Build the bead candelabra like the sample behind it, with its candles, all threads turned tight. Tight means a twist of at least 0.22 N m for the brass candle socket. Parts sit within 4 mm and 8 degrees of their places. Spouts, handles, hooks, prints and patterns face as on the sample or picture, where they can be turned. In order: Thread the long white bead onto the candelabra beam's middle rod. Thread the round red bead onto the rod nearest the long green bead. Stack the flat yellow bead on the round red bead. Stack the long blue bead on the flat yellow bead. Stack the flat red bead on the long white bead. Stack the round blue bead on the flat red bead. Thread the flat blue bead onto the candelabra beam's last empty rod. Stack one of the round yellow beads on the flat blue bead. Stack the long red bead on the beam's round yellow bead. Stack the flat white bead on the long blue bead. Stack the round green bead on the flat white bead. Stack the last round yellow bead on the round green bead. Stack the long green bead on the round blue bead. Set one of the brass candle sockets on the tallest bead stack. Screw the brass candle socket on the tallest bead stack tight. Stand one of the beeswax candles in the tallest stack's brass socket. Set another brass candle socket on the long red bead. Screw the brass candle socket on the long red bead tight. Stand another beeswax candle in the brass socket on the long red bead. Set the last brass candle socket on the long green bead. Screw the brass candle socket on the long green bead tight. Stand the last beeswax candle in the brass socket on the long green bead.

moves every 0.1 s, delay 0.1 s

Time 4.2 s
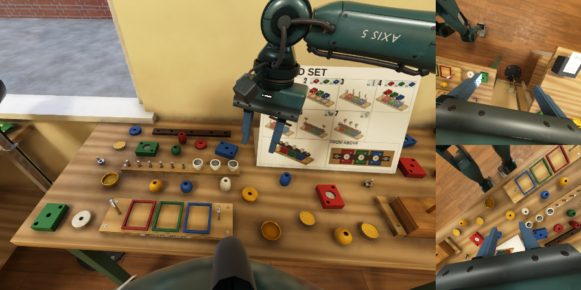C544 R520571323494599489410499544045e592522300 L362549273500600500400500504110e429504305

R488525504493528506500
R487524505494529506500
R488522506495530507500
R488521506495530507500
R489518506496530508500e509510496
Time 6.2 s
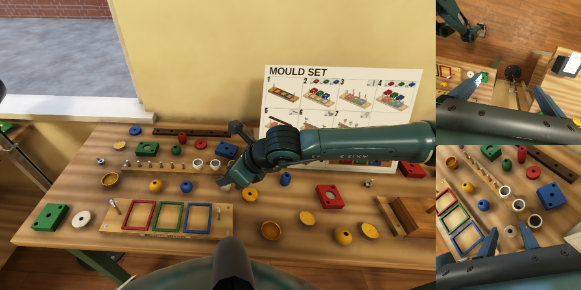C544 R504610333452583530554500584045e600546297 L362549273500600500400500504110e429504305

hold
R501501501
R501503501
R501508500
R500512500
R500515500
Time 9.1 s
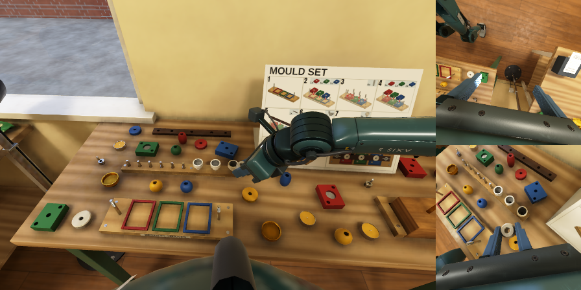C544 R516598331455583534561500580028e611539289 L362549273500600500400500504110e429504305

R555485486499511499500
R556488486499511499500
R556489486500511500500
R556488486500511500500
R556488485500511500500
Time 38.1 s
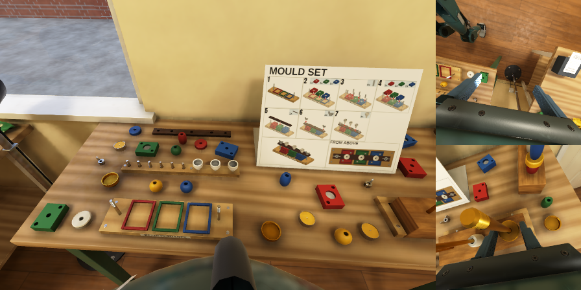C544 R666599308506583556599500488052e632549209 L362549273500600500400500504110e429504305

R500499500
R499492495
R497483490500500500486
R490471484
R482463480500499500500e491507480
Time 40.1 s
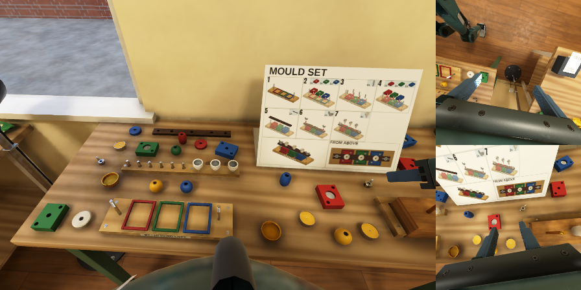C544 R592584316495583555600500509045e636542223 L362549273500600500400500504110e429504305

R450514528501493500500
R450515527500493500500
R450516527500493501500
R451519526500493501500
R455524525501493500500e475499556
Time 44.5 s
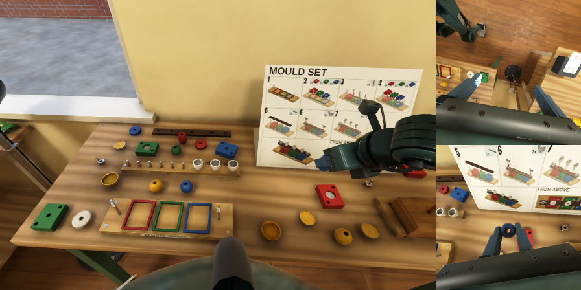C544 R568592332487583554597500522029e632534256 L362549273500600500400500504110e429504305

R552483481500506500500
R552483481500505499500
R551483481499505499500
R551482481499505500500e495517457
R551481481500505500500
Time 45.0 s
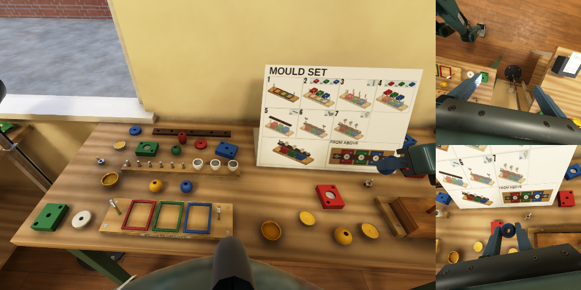C544 R595583322493583556599500513029e636540226 L362549273500600500400500504110e429504305

R551481481500505500500
R550481481499505500500
R550480481499504500500
R550480481500505499500e494509485
R550480480500505499500e495509489
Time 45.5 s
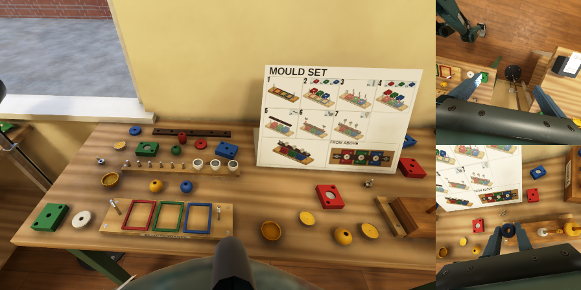C544 R621573312497583556600501504029e633547210 L362549273500600500400500504110e429504305

R550479480500505500500e496507492
R550479481500505500500e498503497
R550480481500506500500e499501498
R549481482500506500500e501499502
R546485487500505500500e503496506
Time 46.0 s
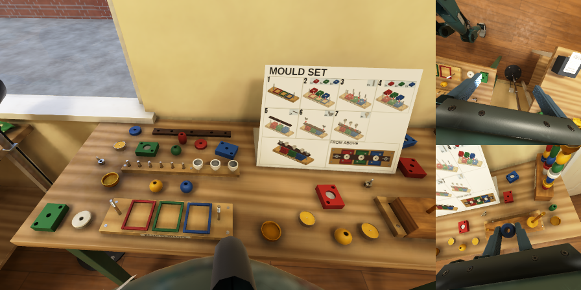C544 R647562302502583556600501495029e631550206 L362549273500600500400500504110e429504305

R541492493499505499500e504495509
R528500501
R515505506500502499500
R505505505
R501502502
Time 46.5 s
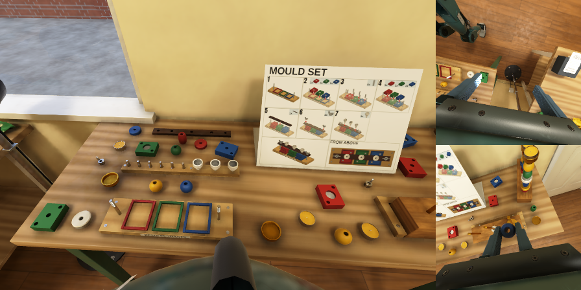C544 R665559300506583555599500489029e632548209 L362549273500600500400500504110e429504305

hold
hold
hold
R500500504
R501500509
R502501515499500499500
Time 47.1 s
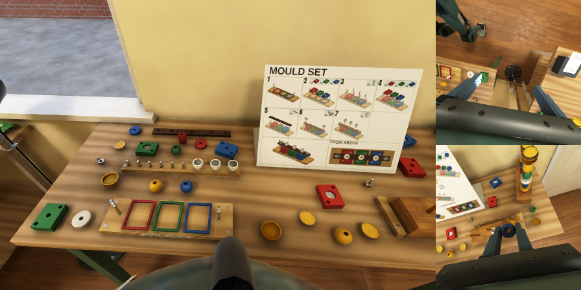C544 R665559301507583556599500488029e632548210 L362549273500600500400500504110e429504305

R502502518499500498500
R501504515499500498500
R501506510
R500508504
R500509501
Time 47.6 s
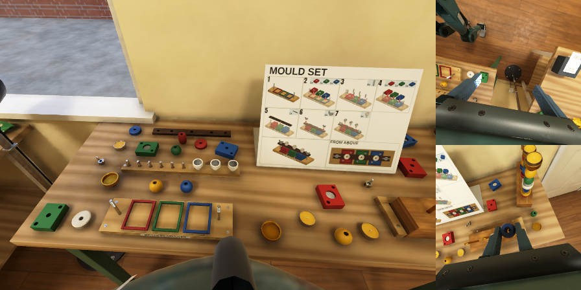C544 R666561308508584554599498488029e634545215 L362549273500600500400500504110e429504305

R500511499
R500514500
R500521500
R500527500e498507495
R500533499
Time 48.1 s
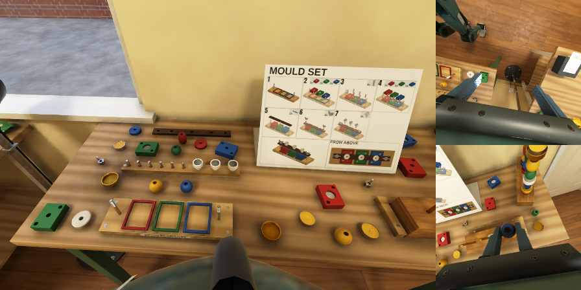C544 R666570308508584554599498488029e634545213 L362549273500600500400500504110e429504305

R500536500
R500537500
R500534500
R500529499
R500523499
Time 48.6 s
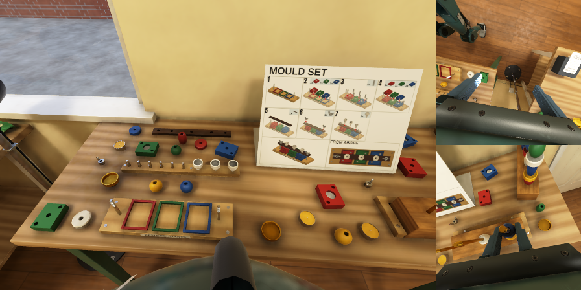C544 R666587308508583554599498488029e632547210 L362549273500600500400500504110e429504305

R500516500
R500510500
hold
hold
hold
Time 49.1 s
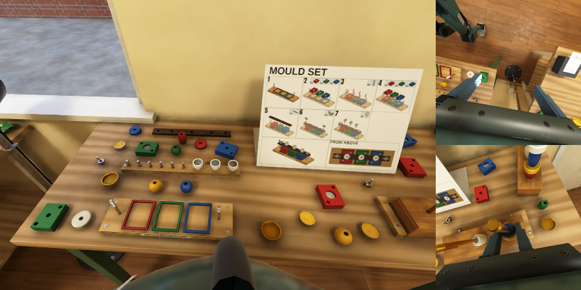C544 R666594308508583555599498488029e632547209 L362549273500600500400500504110e429504305

R500500500500500499516
hold
hold
hold
R499496498e499505499
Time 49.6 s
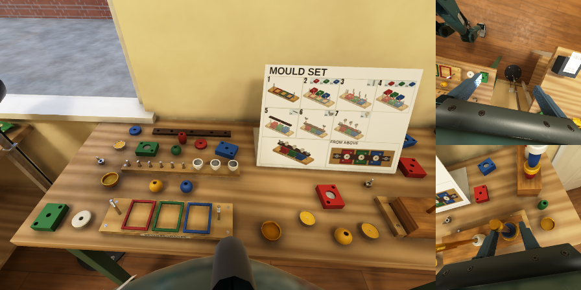C544 R666594308509583555599497488045e632547209 L362549273500600500400500504110e429504305

R498488493
R492478489500499501500
R485470484
R475469485500499500514
R467474487499499500500e493505485
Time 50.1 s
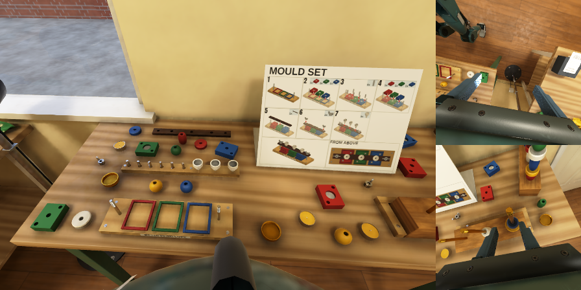C544 R661584303508583555599498489045e631549205 L362549273500600500400500504110e429504305

R458482493499498500500e494505488
R450489498500497501500e495504491
R445496502500496501500e497501494
R444501505499496501500e500499499
R444504509499496500500e503498505
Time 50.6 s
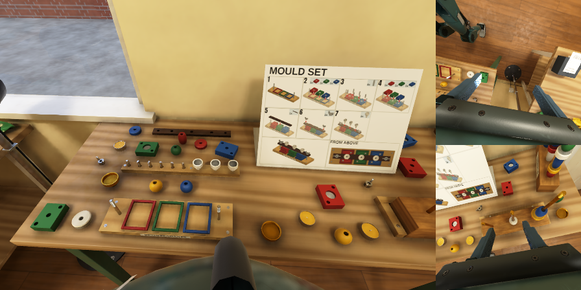C544 R637577301505584554600498494059e628551199 L362549273500600500400500504110e429504305

R444505513500495500500e506496512
R444506516500495501500
R444507519500494501500
R445507521500493501500
R446507523500493501500
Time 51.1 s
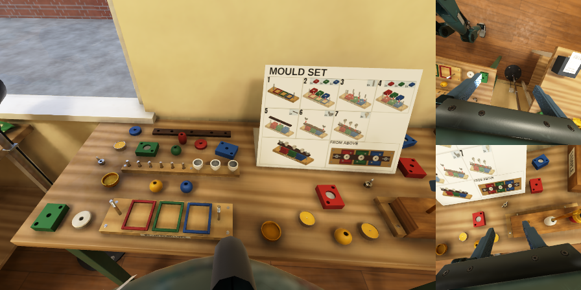C544 R608580308500584554600498503059e631547206 L362549273500600500400500504110e429504305

R447508524500493500500
R447509526500492500500
R448509527501492501500
R449509528501492501500
R450509529501492501500e491483564
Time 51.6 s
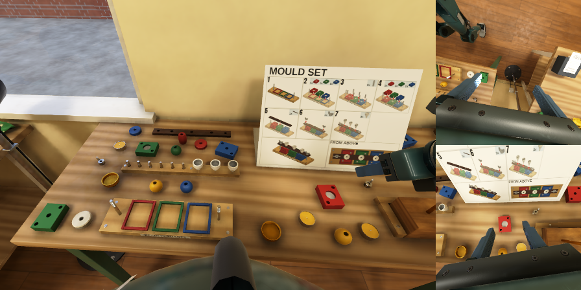C544 R580585320493584553599498516059e636538234 L362549273500600500400500504110e429504305

R449509529500492500500
R450508530500493500500
R450509530500493501500
R450509530501493501500
R450509529501494501500e468496551
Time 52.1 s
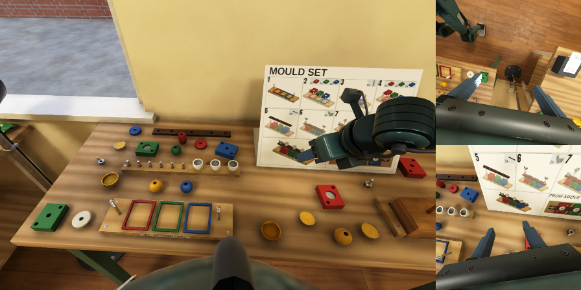C544 R554590336485584552596499529059e628531267 L362549273500600500400500504110e429504305

R450509530501494501500e462497549
R450509530501495500500e460500545
R451509530501495500500e459504540
R451509530500496501500e458505535
R452509531500497501500
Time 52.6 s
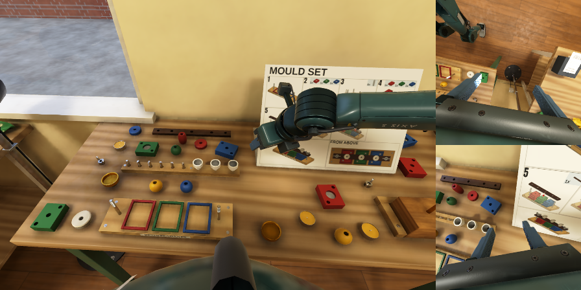C544 R528594351480584551593499538059e608530291 L362549273500600500400500504110e429504305

R452509531501498501500
R452510531501498500500
R452511530501498500500
R453513530e449512517
R454517530501499501500e447516513
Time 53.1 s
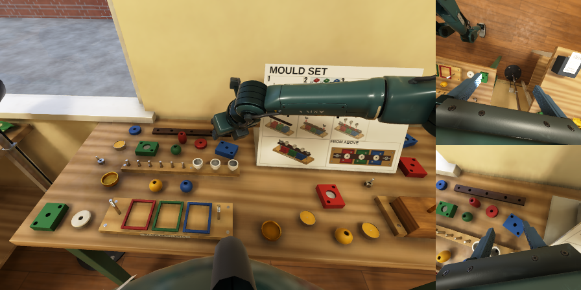C544 R502600366478584550591500541059e583535305 L362549273499600500400499504110e429504305

R459522528e450520508
R465527524501499500500e452523504
R476527517501499500500
R488522509
R498514505
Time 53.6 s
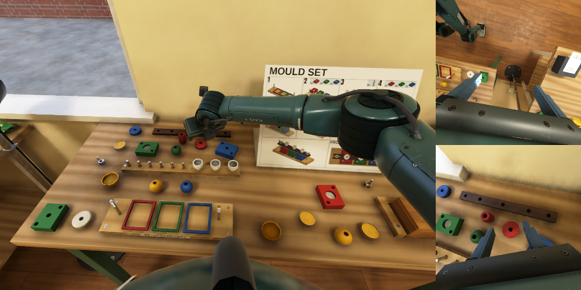C544 R484612377476583550590500543059e558546309 L362549273500600500400500504110e429504305

R501506502
hold
hold
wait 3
R500502500
R500504501
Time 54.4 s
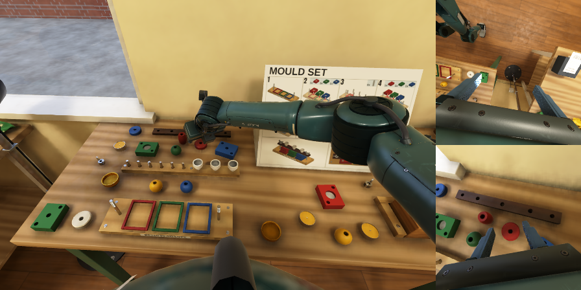C544 R484615378476583551590500543059e556548309 L362549273500600500400500504110e429504305

R501508501
R501510501
R501511500
R500510500
R500507500
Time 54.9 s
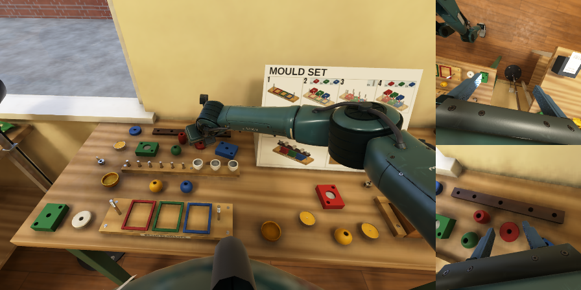C544 R484619378476583551590500543059e555551308 L362549273500600500400500504110e429504305

R500504500
R500502500
hold
hold
R500500500500500500478
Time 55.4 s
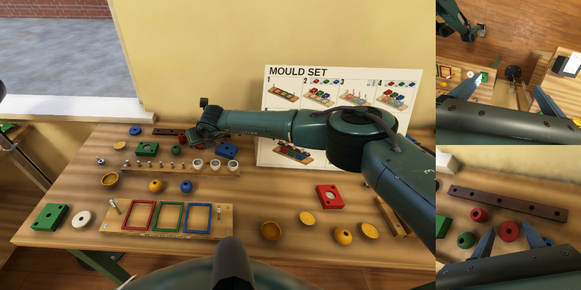C544 R484621378476583551590500543059e554552308 L362549273500600500400500504110e429504305

hold
hold
hold
hold
hold
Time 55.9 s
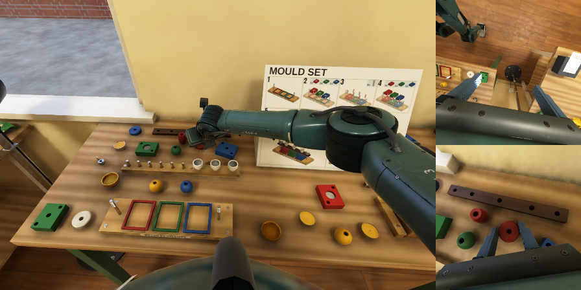C544 R484621378476583551590500543043e554552308 L362549273500600500400500504110e429504305

R501490500
R503480499
R509465496500501500500
R518457491500502500500
R529457485500503500500
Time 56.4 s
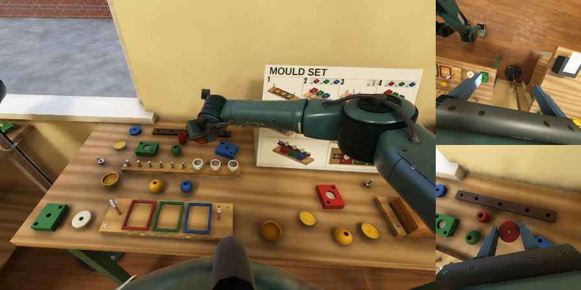C544 R486611377477583551591500542043e558547309 L362549273500600500400500504110e429504305

R538465480499504500500
R545473477499504500500e548474491
R548480476499505500500
R550486474500505500500
R551490473500505500500
